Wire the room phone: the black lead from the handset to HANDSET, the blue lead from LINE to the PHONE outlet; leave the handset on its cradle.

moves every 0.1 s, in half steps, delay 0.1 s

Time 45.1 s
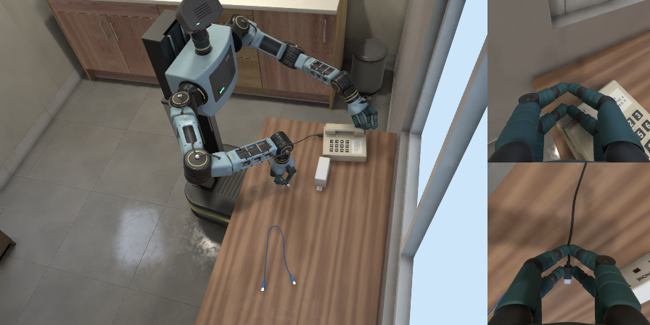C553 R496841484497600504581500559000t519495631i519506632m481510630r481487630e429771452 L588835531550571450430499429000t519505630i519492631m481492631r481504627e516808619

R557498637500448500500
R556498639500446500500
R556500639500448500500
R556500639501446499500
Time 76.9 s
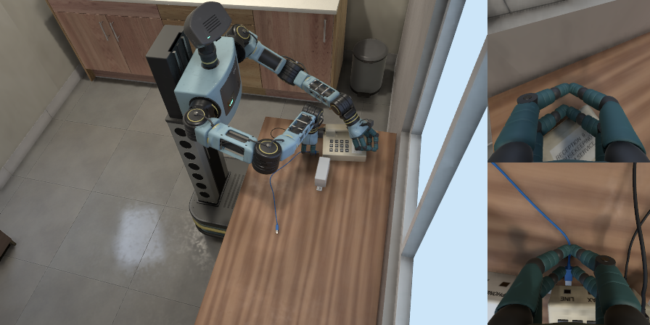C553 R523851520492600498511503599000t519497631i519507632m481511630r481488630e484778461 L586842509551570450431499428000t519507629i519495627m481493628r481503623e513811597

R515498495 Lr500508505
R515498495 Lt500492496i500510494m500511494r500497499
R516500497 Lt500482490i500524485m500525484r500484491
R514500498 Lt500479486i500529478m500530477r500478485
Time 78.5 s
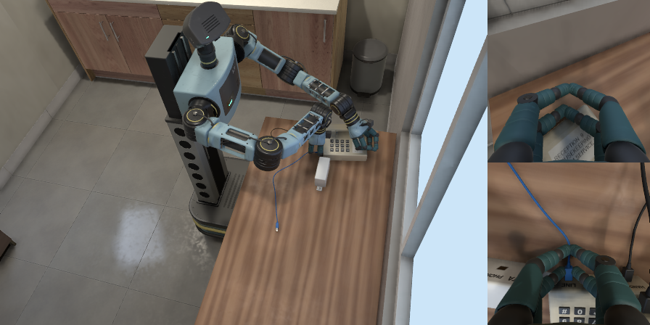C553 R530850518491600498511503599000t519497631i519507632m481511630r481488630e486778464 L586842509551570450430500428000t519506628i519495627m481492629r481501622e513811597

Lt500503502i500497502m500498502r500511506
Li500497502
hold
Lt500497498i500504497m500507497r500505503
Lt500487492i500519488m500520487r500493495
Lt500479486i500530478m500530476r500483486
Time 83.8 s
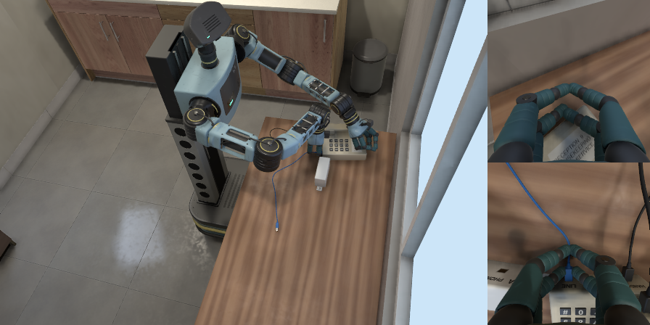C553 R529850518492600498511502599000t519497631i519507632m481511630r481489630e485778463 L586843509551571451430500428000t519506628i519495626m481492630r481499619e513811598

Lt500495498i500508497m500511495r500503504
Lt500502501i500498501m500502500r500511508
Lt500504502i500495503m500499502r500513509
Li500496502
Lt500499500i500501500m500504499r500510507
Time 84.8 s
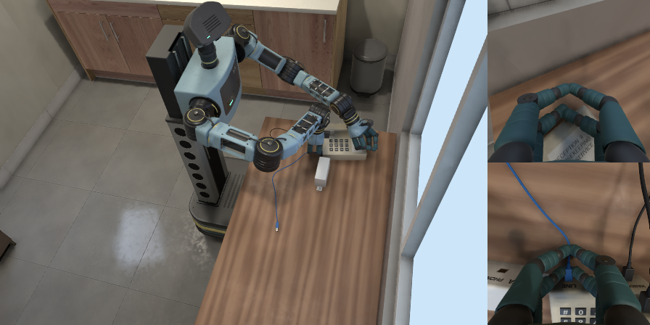C553 R529850518492600498511502599000t519497631i519507632m481511630r481489630e485778463 L586843509551571451430500428000t519506628i519496627m481492629r481498619e513811598

Lt500502501i500499501m500502500r500511508
Rt500524484i500464473m500467479r500533479 L498512501t500503502i500496502m500499502r500513509
Rt500513491i500476484m500478488r500523488 L498506501t500503502i500496502
Rt500495498i500498495m500495497r500505497 L498500501t500500501i500499501m500502500r500511508
Rt500486500i500511499m500506501r500494501 L498486501t500489495i500514492m500516491r500499501
R500500500t500485501i500513500m500507501r500493501 L496470501t500480488i500527482m500528480r500487492
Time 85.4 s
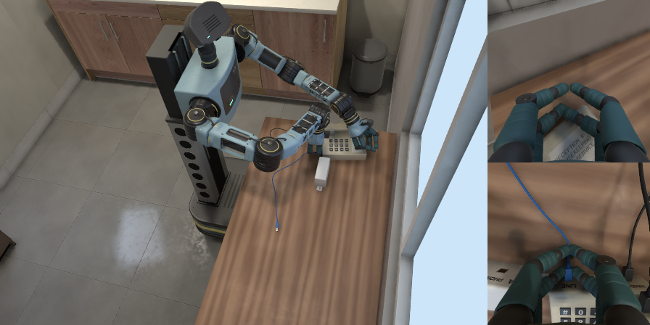C553 R529850518492600498511503599000t519496631i519506632m481511630r481488630e485778463 L586843510551571451430500428001t519509630i519492628m481489631r481500620e513811598

R498494501t500489501i500511501m500507501r500493501 L491452505t500480487i500528480m500528478r500484488
R493486501t500496500 L486438512t500488492i500519488m500519487r500491494e511490519
R487474500m500501500 L476434521t500494497i500510495m500510495r500499500e511492528
R479464500502504499500r500499500 L470438529t500501500i500500501m500501500r500507504e509494535
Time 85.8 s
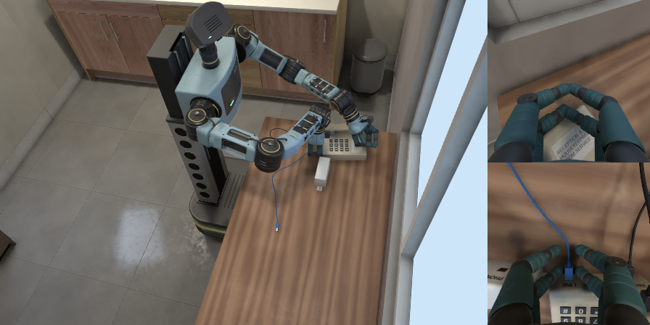C553 R530850518491600498511503599019t519482631i519517631m481518631r481482631e485778463 L585839510550571451431500428000t519505628i519495627m481493629r481501621e513811599

R464452492503514500500r500501500 L466444532t500503502i500496502m500497502r500510506
R445444476507528499500e464472444 L466452532t500503502i500496502
R427444449510546496500e437470412 L471464525t500502501i500497501
R417448419513560494500r500501500e403472388 L479474518t500494497i500508496m500509496r500493498
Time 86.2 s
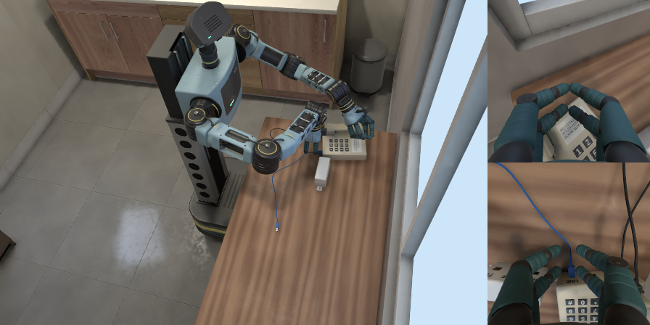C553 R525844517492600500517501598020t519482631i519518631m481518631r481481631e482775458 L581828515551571451431500428000t519509630i519493628m481491630r481509626e514810605

R413462390515574493500 Lt500484491i500522487m500523486r500478488
R415474368516582491500 Lt500477486i500531478m500532476r500469480
R419486354515586490500 Lt500483491i500523485m500524484r500477486
R421496347514588488500e301498416 Lt500490495i500514491m500515491r500487493
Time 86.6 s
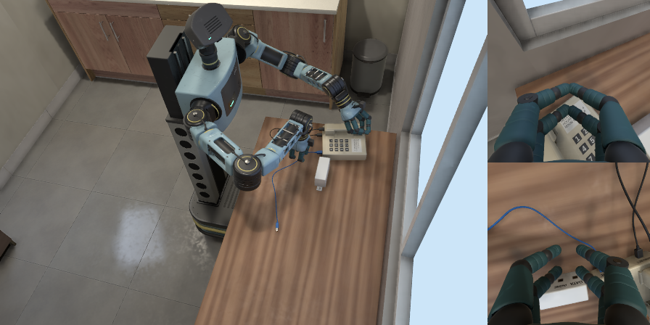C553 R513837503499600510550492586020t519482631i519518631m481518631r481482631e464771439 L578825517551571451431500428000t519506628i519496627m481495628r481505625e515811607

R424502344512586487500 Lt500497499i500505498m500506498r500496499
R424506344511586485500 Lt500503502i500496502m500497502r500505503
R425512346507586483500 Lr500505502
R425518346504586483500 Lt500502501m500498501
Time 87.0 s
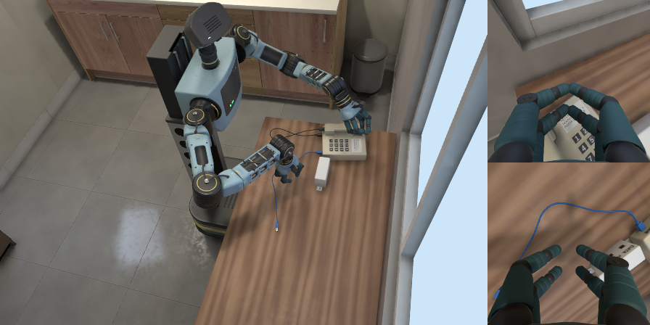C553 R501836478513598516583481553020t519482631i519518631m481518631r481482631e432771428 L578825517551571451431500428000t519507629i519494628m481494630r481506626e515811607

R427522351501584483500 Lt500494497i500508496m500509495r500493496
R432526363500576484500 Lt500484491i500522487m500522486r500478488
R445530387500562487500 Lt500478486i500530478m500531477r500470480
R458530415499548490500 Lt500484490i500523484m500524483r500477486
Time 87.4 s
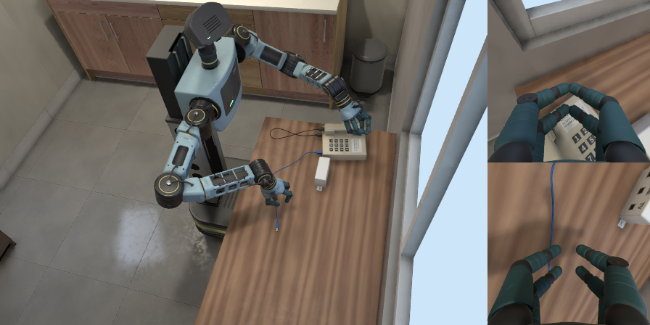C553 R491840455528596509595471511020t519482631i519518631m481518631r481482631e403770431 L578825517551571451431500428000t519506629i519495628m481495629r481506626e515811607

R473528447498530494500 Lt500491495i500515491m500516491r500486493
R485520473 Lt500497499i500505498m500506497r500496499
R492512491 Lt500503502i500496502m500497501r500504502
R497506497 Lt500503502r500504502
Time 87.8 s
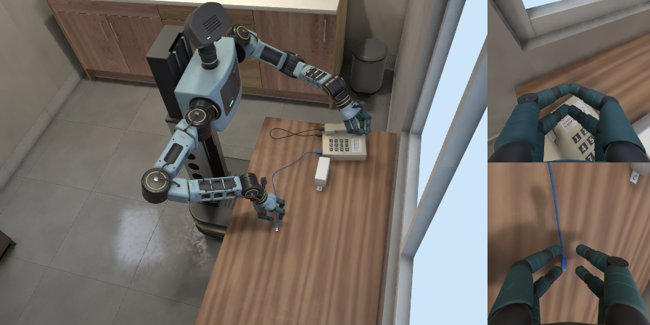C553 R486844444533594503594467491020t519482631i519518631m481518631r481482631e395769434 L578825517551571451431500428000t519506628i519495627m481495629r481505626e515811607

Li500497501
R498500501 Lt500494497i500508496m500508496r500494496
Lt500484492i500522487m500521487r500479488
Lt500478486i500531478m500529478r500471479
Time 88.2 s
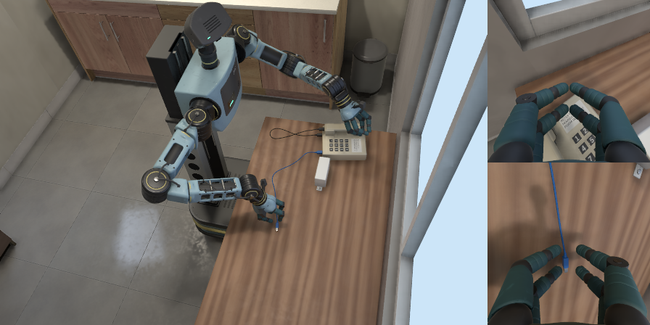C553 R486845443533594502594467491020t519482631i519518631m481518631r481482631e395769434 L578825517551571451431500428000t519508630i519493628m481493629r481508628e515811607

Lt500483490i500524484m500523484r500477485
Lt500490494i500515491m500514491r500487492
Lt500497499i500506497m500505498r500496498
Lt500503501i500497501m500496502r500505502
Lt500503501i500496501m500496502
R498496504 Li500497501
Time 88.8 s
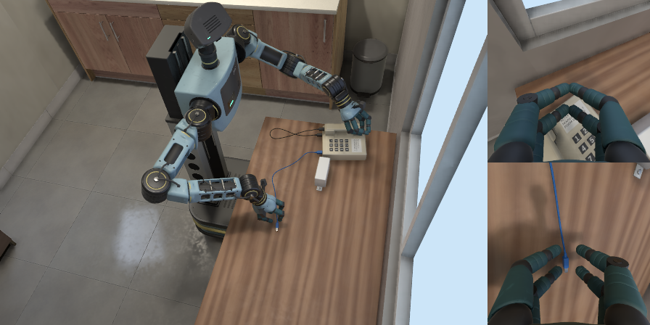C553 R486845443533594502594467491020t519482631i519518631m481518631r481482631e395769434 L578825517551571451431500428000t519508629i519494628m481493629r481508627e515811607

Lt500495498i500507497m500508496r500493497
Lt500485492i500521487m500522486r500478488
R498498501 Lt500478487i500530479m500531477r500469479
Lt500484491i500523485m500524484r500477486
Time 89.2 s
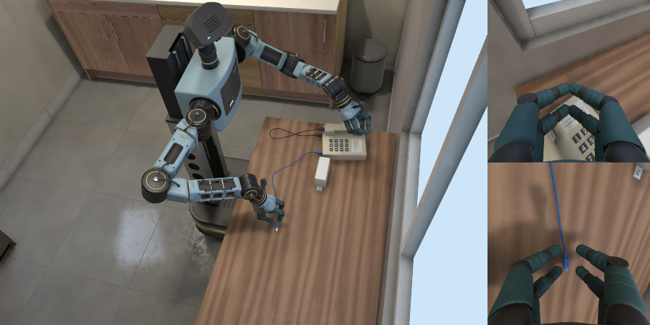C553 R485845443533594502594467491020t519482631i519518631m481518631r481482631e395769434 L578825517551571451431500428000t519506629i519495627m481495628r481506627e515811607

Lt500491495i500514492m500515491r500486492
Lt500497499i500505498m500506497r500496498
Lt500503502i500496502m500497502r500504502
Lt500503502r500504502
hold
Lt500497499i500504499m500504498r500496499
Lt500487493i500518490m500519489r500482490
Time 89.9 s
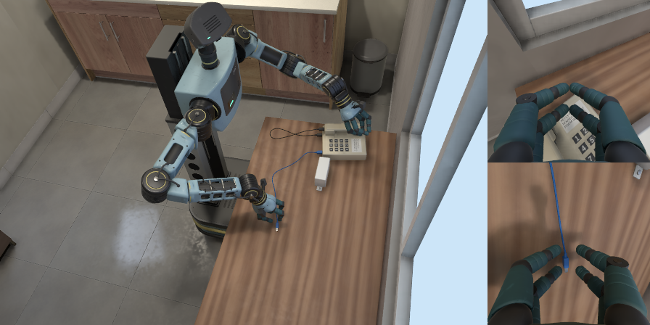C553 R485845443533594502594467491020t519482631i519518631m481518631r481482631e395769434 L578825517551571451431500428000t519509630i519492629m481492630r481509628e515811607

Lt500478487i500530480m500530479r500471481
Lt500481488i500526481m500527481r500474482
Lt500488494i500518490m500518489r500483490
Lt500495498i500508496m500509495r500492496
Lt500501501i500498501m500499500r500502501
Lt500503501i500496501m500497501r500504501
Lr500503501
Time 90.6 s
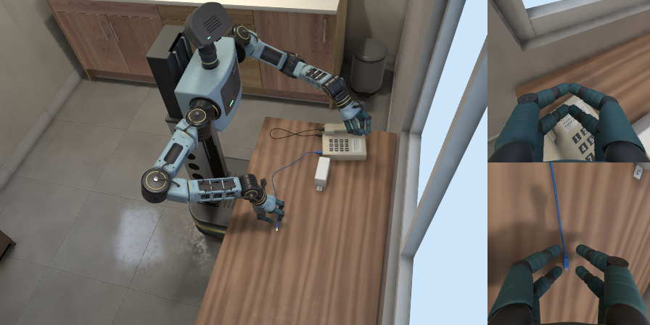C553 R485845443533594502594467491020t519482631i519518631m481518631r481482631e395769434 L578825517551571451431500428000t519507629i519494628m481494629r481507628e515811607

hold
Lt500492496i500512494m500512494r500489495
Lt500482491i500525485m500525485r500476486
Lt500478487i500530479m500530478r500470479
Lt500485491i500522486m500522485r500478486
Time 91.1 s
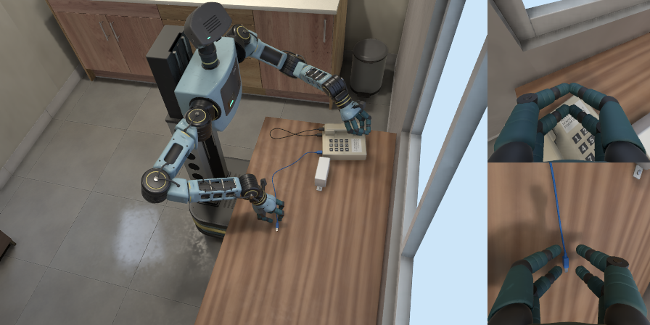C553 R485845443533594502594467491020t519482631i519518631m481518631r481482631e395769434 L578825517551571451431500428000t519506629i519495627m481495628r481506627e515811607

Lt500492496i500513493m500513492r500487493
Lt500498499i500503498m500504498r500497498
Rt500504500i500496500m500496500r500504500 Lt500503502i500496502m500497502r500504502
R497506503499502498500t500504499i500492498m500492498r500508498 Lt500503501m500497501
R494514502t500503500i500497500m500497500r500503500
R493524501t500505498i500491497m500491497r500510497 Lt500497499i500504498m500504498r500496498
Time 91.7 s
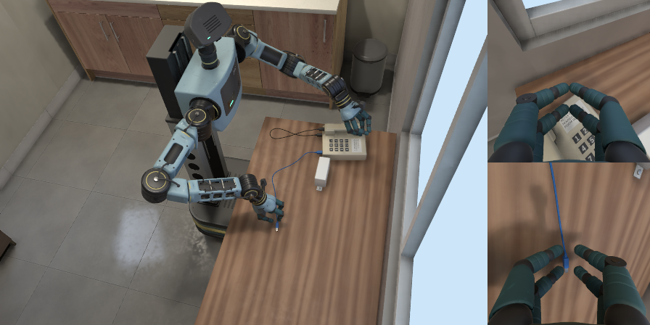C553 R485845443533594502594467490013t519485630i519514630m481514630r481486631e395769434 L578825517551571451431500428000t519509630i519492629m481493629r481509629e515811607

R493530501t500500501i500501501m500501501r500499501e504508499 Lt500487494i500519490m500519490r500481490e502498499
R496532501502500499500t500504499i500493498m500493498r500507498 Lt500478487i500530479m500530479r500470479
R497530503t500498501i500503501m500503501r500496501 Lt500481489i500527482m500527481r500473482
R500522503i500503501m500503501 Lt500488493i500518489m500518488r500482489
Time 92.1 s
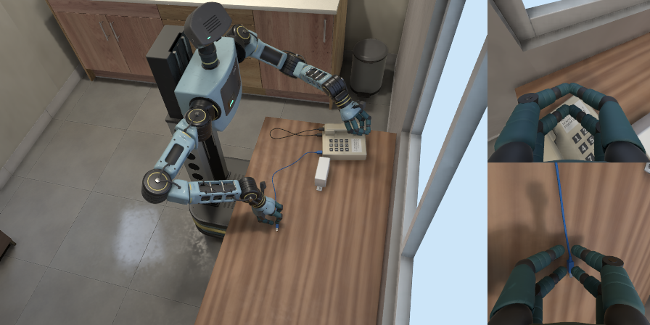C553 R485850443534594501594467490008t519487630i519511630m481511630r481489630e395769434 L578825517551571451431500428000t519506629i519496628m481496628r481506628e515810607

R503514503 Lt500495497i500508495m500509495r500491495
R508508501500500503500 Lt500501501i500499501m500499501r500501501
R516508500501500507500m500501501 Lt500503501i500496501m500497501r500503501
R523506499503502519500m500500501 Li500497501r500503501
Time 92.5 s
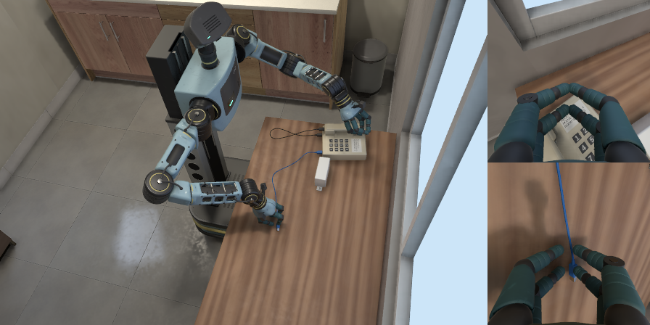C553 R485852443534594502594467490012t519486631i519514631m481515630r481486631e396770434 L578825517551571451431500428000t519507629i519494628m481494629r481507628e515810607

R526506499504500529500
R526506499504500539500 Lt500492496i500511494m500512494r500489494
R523506499505500543500m500497500 Lt500482490i500525485m500525484r500475485
R520504501506500540500 Lt500478487i500530479m500530478r500470479
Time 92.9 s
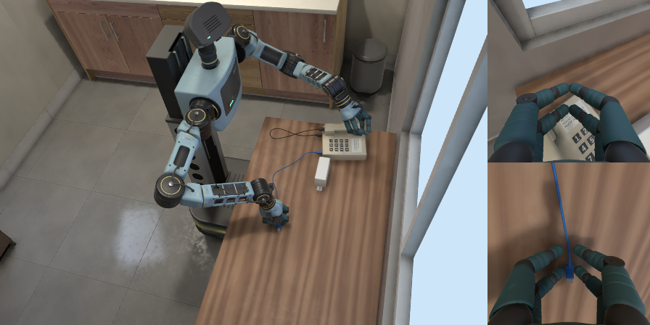C553 R489853442519598503598481489012t519486631i519514631m481516632r481487630e406771430 L578825517551571451431500428000t519507628i519495627m481495628r481507628e515810607

R517504501505500533500r500498501 Lt500485492i500522486m500522485r500478486
R511502504503500521500r500498501 Lt500492496i500513493m500513492r500487493
R505502503502500511500r500499502 Lt500498500i500503499m500504498r500497499
R503502503m500501500 Lt500503502i500496502m500497502r500504502
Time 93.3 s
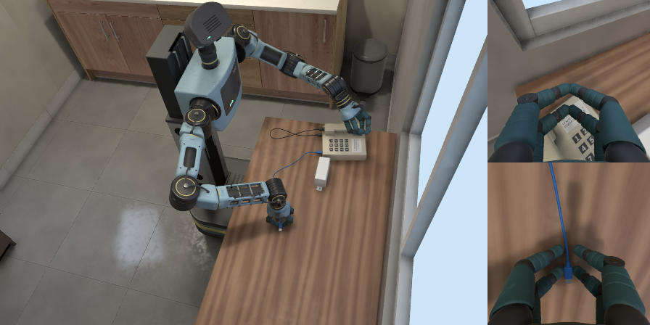C553 R491853442502600505599498489012t519486631i519514631m481513631r481485631e418773428 L578825517551571451431500428000t519506628i519495627m481495628r481506627e515810607

Lm500497501
hold
Rm500501500 Lt500492496i500511494m500511494r500489494
Rr500501501 Lt500483490i500524485m500524485r500476485
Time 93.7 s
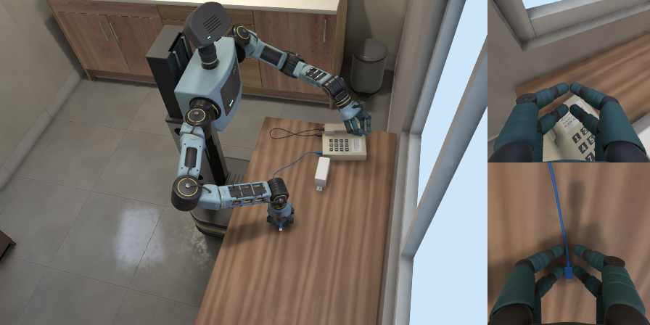C553 R491853442501600505599500489012t519486631i519514631m481514631r481485631e419773428 L578825517551571451431500428000t519508630i519492629m481492629r481509629e515810607

Lt500479486i500530478m500530478r500470478
Rt500503500i500497500m500496500r500505500 Lt500484490i500524484m500524484r500476484
Rt500504500i500496500m500495500r500507499 Lt500490495i500515491m500515491r500485491
Ri500496500m500495500 Lt500497499i500506497m500506497r500494497
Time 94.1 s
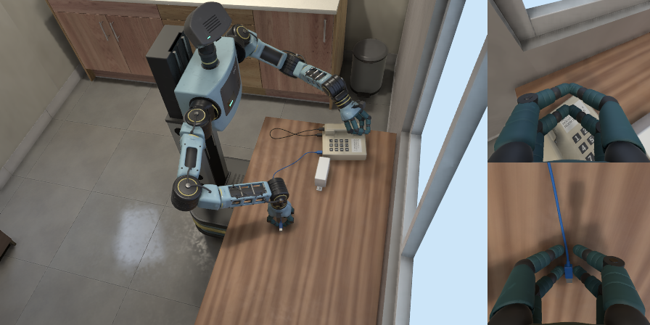C553 R491853442500600505599500489010t519487631i519513631m481513631r481485632e419773428 L578825517551571451431500428000t519505628i519495627m481496628r481506627e515810607

Rt500504500i500496500m500500499r500502499 Lt500504502i500496502m500496502r500504502
Rt500504500i500496500m500500499
Rt500504500i500496500 Lm500497501r500503501
Rt500504500i500496500 Lt500493497i500509495m500509495r500491495
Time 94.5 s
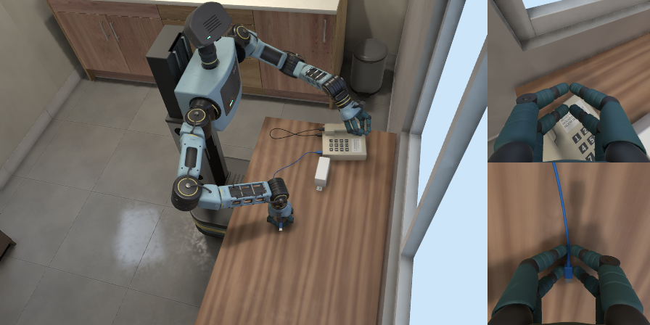C553 R491853442500600505599500489001t519492631i519509631m481513631r481485631e419773428 L578825517551571451431500428000t519509630i519492629m481492629r481509629e515810607

Rt500505500i500495500r500501500 Lt500483491i500523486m500523486r500477486
Rt500505500i500495500 Lt500479487i500530478m500530478r500470479
Rt500506499i500493499 Lt500485491i500522485m500522485r500478486
Ri500492499 Lt500492495i500513492m500514492r500487492
